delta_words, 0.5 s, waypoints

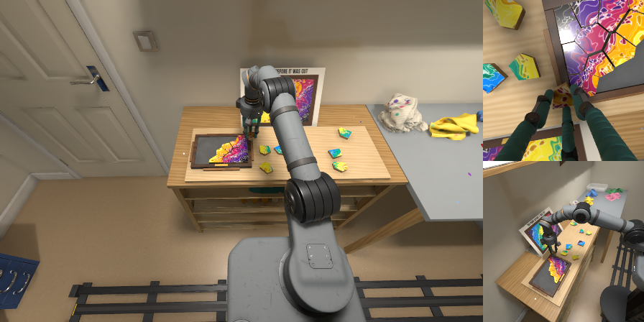R 46 737 686, 1 100 -1, -86 0 -51, 37. Base. Camera 813, 0 82 58, 100 0 0

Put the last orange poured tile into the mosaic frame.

R right 1 cw 1 close 6 B501593500
